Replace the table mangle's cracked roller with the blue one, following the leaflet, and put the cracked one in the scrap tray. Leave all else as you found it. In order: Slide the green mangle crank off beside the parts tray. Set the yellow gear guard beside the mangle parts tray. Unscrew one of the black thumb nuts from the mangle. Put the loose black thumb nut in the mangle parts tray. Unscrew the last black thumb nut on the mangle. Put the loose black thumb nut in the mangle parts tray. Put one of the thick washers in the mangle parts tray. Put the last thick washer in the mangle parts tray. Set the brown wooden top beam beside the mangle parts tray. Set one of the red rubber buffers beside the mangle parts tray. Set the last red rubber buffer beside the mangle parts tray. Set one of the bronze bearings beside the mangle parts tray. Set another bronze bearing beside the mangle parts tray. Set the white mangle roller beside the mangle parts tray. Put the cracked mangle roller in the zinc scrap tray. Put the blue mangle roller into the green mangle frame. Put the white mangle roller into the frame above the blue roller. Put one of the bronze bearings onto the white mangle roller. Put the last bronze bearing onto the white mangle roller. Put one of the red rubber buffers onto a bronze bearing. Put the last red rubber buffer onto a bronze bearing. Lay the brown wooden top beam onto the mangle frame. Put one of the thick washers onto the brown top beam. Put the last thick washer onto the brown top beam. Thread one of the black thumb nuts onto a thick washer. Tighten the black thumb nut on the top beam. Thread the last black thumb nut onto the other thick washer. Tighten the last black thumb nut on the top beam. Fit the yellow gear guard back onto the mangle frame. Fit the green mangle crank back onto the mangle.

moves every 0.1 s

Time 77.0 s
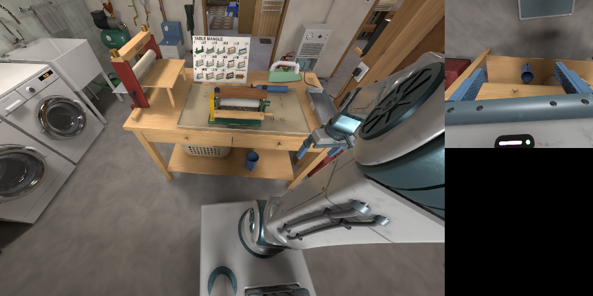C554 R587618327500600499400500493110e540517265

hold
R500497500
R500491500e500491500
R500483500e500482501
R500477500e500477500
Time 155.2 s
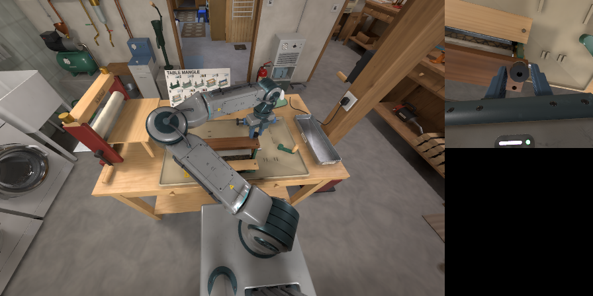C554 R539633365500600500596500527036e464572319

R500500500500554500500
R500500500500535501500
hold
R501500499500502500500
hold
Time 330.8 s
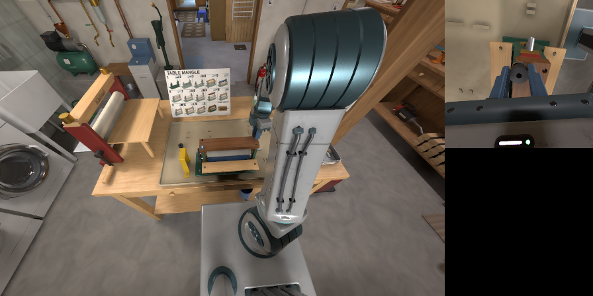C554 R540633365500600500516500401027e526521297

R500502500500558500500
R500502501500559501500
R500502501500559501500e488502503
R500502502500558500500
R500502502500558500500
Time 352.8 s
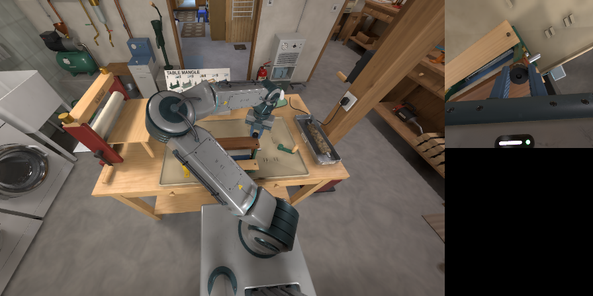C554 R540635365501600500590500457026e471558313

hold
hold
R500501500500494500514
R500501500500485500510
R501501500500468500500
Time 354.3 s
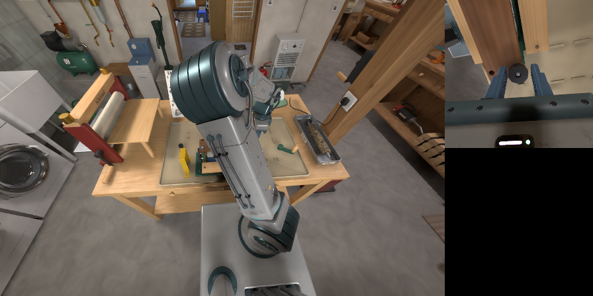C554 R540635365501600500493500600036e498531302

R500499500500442500500
R500499500500443500500e526489494
R500500500500443500500
R500500500500442500500
R501499501500442499500
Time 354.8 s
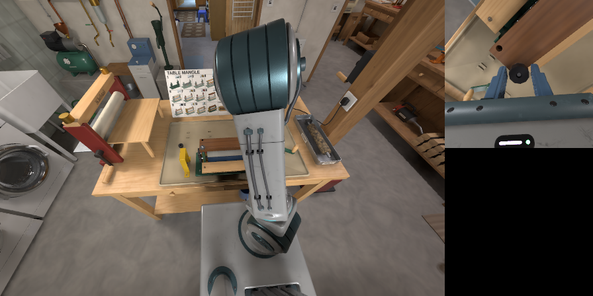C554 R540635365500600500410500544036e513525299

R500499500501442499500
R499500500500443500500
R500500500500443500500e512498499
R501500500500442500500
R500500499500442500500
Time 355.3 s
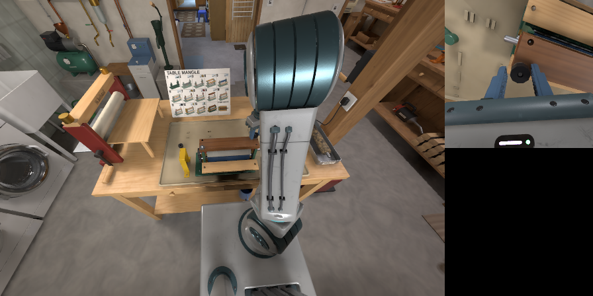C554 R540635365500600500417500444036e521522298

R500500499500446500500
R500500500500465500500
hold
hold
hold
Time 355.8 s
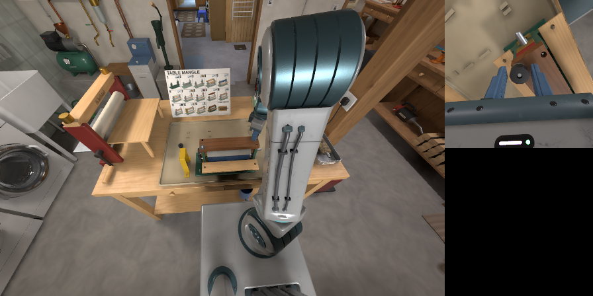C554 R540635365500600500455500410036e524522298

R500500500501506500463
R500500500500513500500
R500500500500526500500
R501500501500538500500e490502501
R501500501500548500500
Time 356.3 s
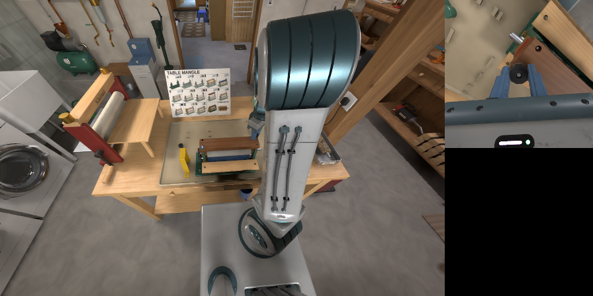C554 R539635365500600500428500431026e522522298

R501500501500555500500
R501500501500558500500
R501500501500558500500e483504504
R501500501500558500500
R501500501500559501500
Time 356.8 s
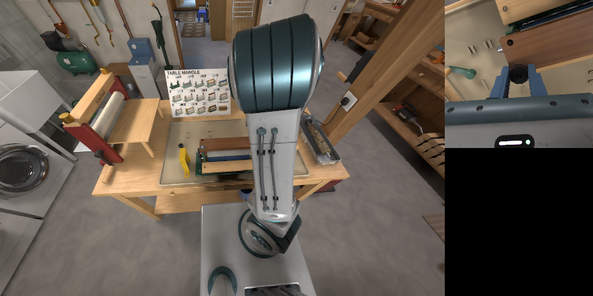C554 R540635365501600500403501524026e515524299

R501500501500559501500e477509505
R501501501500559501500
R501501501500559500500
R501501501500558500500
R501501501500558500500e468517509
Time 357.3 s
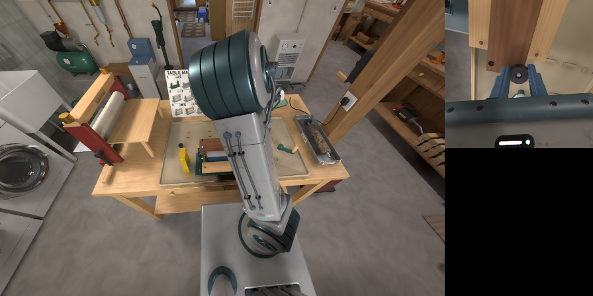C554 R539635365500600500472500596026e502529301

R501501501500555500500
R501501501500536500500
hold
hold
hold
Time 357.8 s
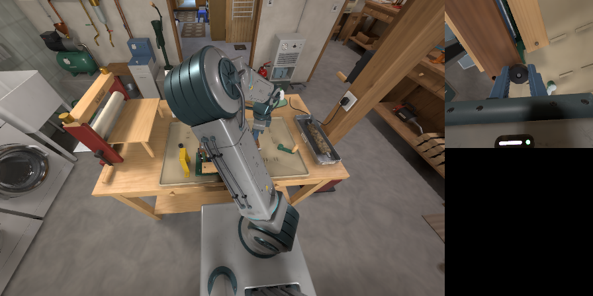C554 R539635365501600500524500597026e494533303

R501501501500518501505
R501501501500535501500
R501501501499540500500e476519510
R501501501499537500500
R501501501500532500500
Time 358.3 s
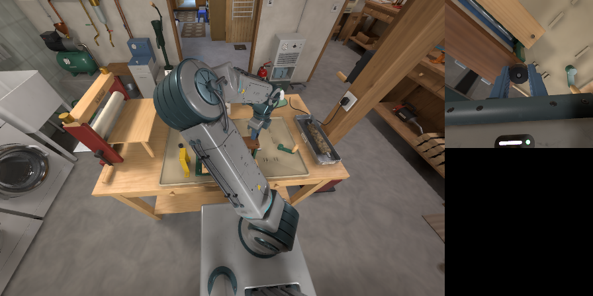C554 R539635365500600500567500574027e486539306

R501501501500526500500
R501501501500516500500
hold
hold
R501501501500523500500
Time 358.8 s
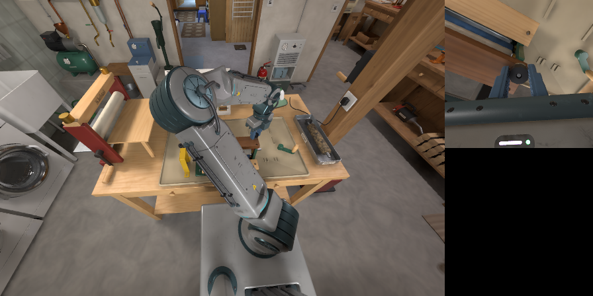C554 R539635365500600500582500557027e483542307

R501501501500541500500
R501501501500533500505e484519509
R501501500500514500500
hold
hold
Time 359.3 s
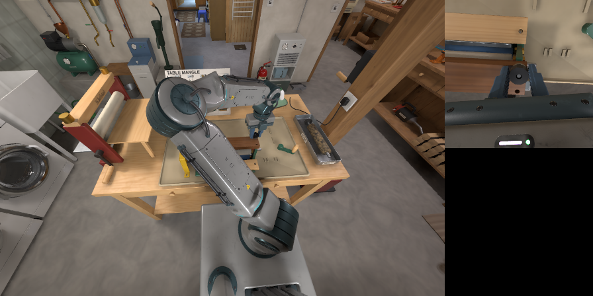C554 R539635366500600500598500521028e477548310

hold
hold
R501501500500501500514
R501501500500501500511
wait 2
R500494499
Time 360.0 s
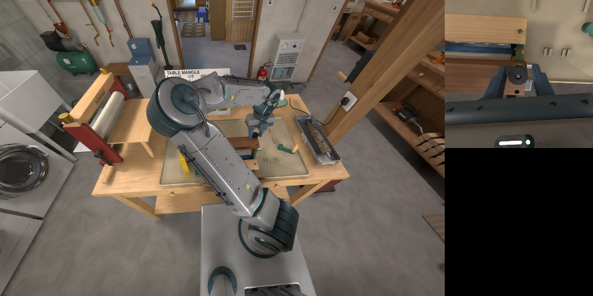C554 R540635366500600500598500520039e477548310

R500484499
R496479501500494500500
R488482503500484500500
R478488504500473500500
R467494506500462499500
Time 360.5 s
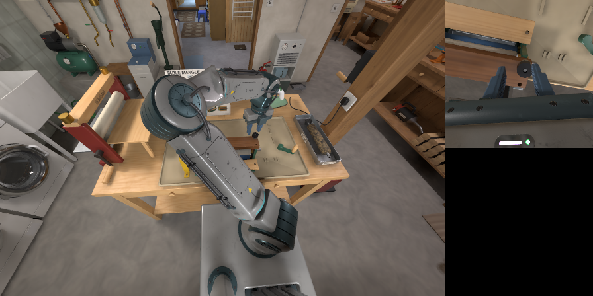C554 R535627366500600500592500540039e478544303

R461498507500455499500
R459500509500452500500
R460503509500452501505
R460505508500452500500e507491490
R459507508501453500500e505494494
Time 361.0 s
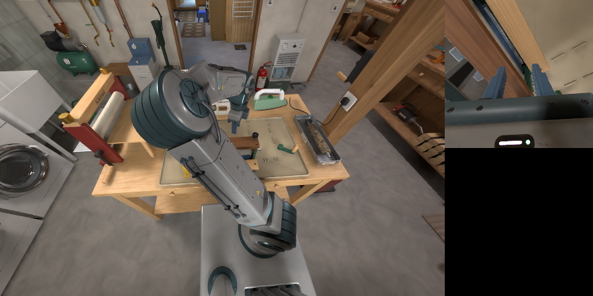C554 R514628371501600500530500595039e482537295

R459509508501453500500e505495498
R461511508500453500505e506497502
R462512508500452500497e505499505
R462515508500452501500e502501507
R463517508500452501500
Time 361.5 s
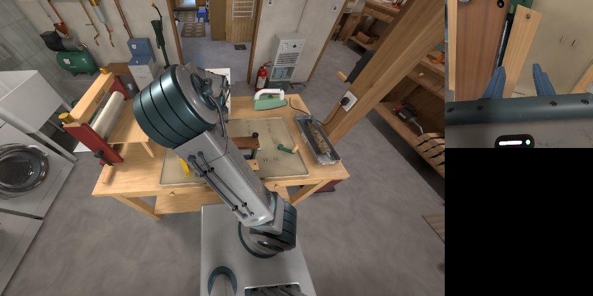C554 R493634375501600500447500585041e484537296

R464519508500453500500
R465520507501453500500
R465522506501452500500
R467523507501452500500e494511515
R467524508500453500500e492514516
